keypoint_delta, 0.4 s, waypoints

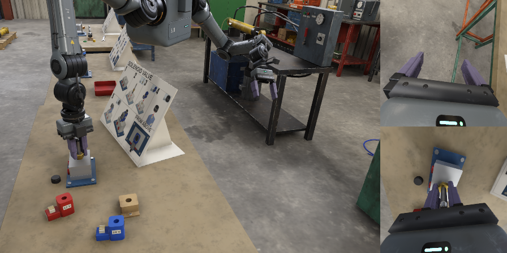R -334 540 846, 0 100 0, 74 0 67, 23. L 363 490 1305, 12 73 -68, -91 -20 -37, 94. Base. Camera 619, 2 45 89, 100 -5 0

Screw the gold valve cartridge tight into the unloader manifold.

R500500500513500524488500476 L500500500 B500500500
